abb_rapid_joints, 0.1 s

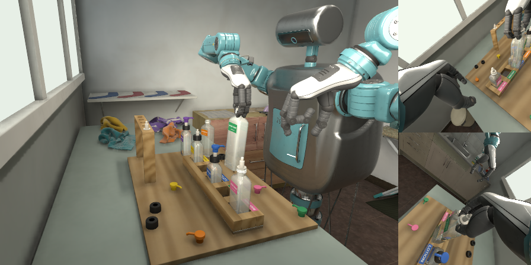R joints 125 15 -94 99 117 -53 1, 391 88 298, 0 -1 -100, 13 99 -1, 17, tips 15 31 124, 24 63 126, 6 62 125. L joints 88 91 -48 120 107 -79 20, 386 347 312, -6 -20 -98, -95 30 0, 25, tips 15 -19 124, 15 -74 125, 7 -44 74. Torso joints 299. Base. Camera 749 745 447, -32 -90 -28, -94 33 2
T_ROB_R: MoveAbsJ [125.3,14.7,-94.1,98.7,116.7,-52.6,0.7], vmax, fine, tool0;
T_ROB_R: g_MoveTo 17.3;
T_ROB_R: Set_thumb [15.0,30.6,124.2];
T_ROB_R: Set_index [23.7,63.3,125.6];
T_ROB_R: Set_middle [5.8,62.4,124.7];
T_ROB_L: MoveAbsJ [88.2,91.3,-48.3,120.4,107.4,-78.7,19.9], vmax, fine, tool0;
T_ROB_L: g_MoveTo 25.4;
T_ROB_L: Set_thumb [14.8,-18.7,124.1];
T_ROB_L: Set_index [14.9,-74.5,125.2];
T_ROB_L: Set_middle [6.6,-43.7,74.2];
Set_torso [298.7];
Set_base [0.0,0.0,0.0];

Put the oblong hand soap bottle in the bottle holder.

T_ROB_R: MoveAbsJ [124.3,10.4,-98.2,93.4,111.7,-48.8,6.7], vmax, fine, tool0;
T_ROB_R: g_MoveTo 2.4;
T_ROB_R: Set_thumb [17.0,50.1,118.1];
T_ROB_R: Set_index [21.8,51.7,121.9];
T_ROB_R: Set_middle [5.7,54.3,121.6];
T_ROB_L: MoveAbsJ [88.3,91.2,-48.3,120.4,107.4,-78.7,19.9], vmax, fine, tool0;
T_ROB_L: g_MoveTo 25.1;
T_ROB_L: Set_thumb [14.6,-18.5,124.1];
T_ROB_L: Set_index [14.8,-74.3,124.9];
T_ROB_L: Set_middle [6.6,-43.9,73.6];
